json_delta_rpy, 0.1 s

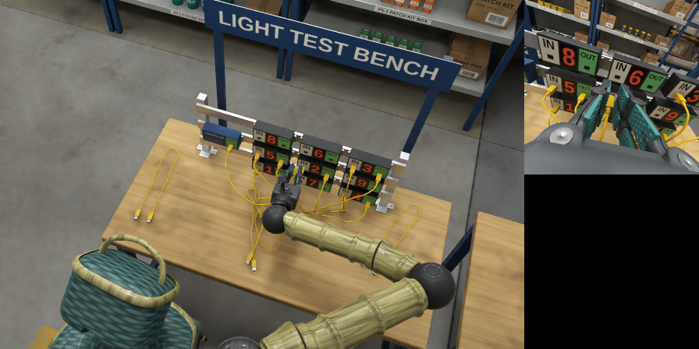R 771 -309 1117, 94 -19 -29, -20 -98 -1, 15. Base. Camera -191 -264 2591, 54 4 -84, 11 -99 3

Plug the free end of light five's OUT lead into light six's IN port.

{"arm": {"position": {"x": 10.5, "y": -5.3, "z": 0.8}, "rotation": {"roll": -0.4, "pitch": 0.3, "yaw": -0.5}, "grip": 0.05}}
